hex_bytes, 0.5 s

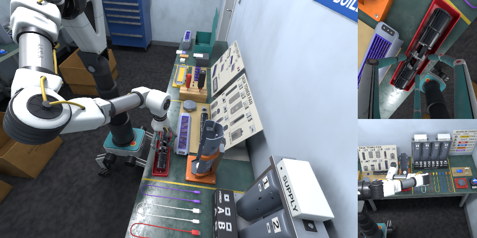R -60 711 470, 0 100 -2, -100 0 3, 68, tips 0 -40 200, 35 20 200, -35 20 200. Base. Camera 754, 3 74 68, 100 -4 0

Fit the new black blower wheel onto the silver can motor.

7A075D56E8007F981C9C8800800800800800800800800800800800800
